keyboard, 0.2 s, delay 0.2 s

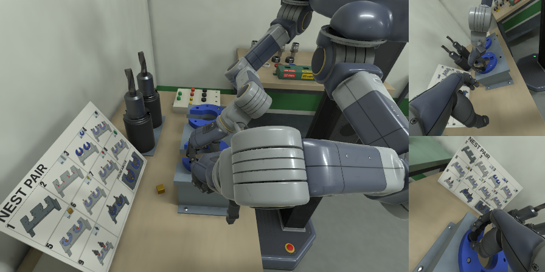R 11 485 462, 0 100 0, -100 0 3, 17, tips 11 28 124, 25 61 126, 7 60 125, -10 43 56, -22 42 51. L 45 364 259, 0 100 0, 30 0 -95, 73, tips 14 -3 124, 24 -90 125, 6 -91 125, -10 -40 66, -21 -39 60. Base. Camera 656, 2 64 77, 100 -3 0

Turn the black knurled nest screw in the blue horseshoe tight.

R> z14 thumb 1 -5 0 index 0 7 0 middle 0 7 0 ring 0 -1 2 little 0 -1 1
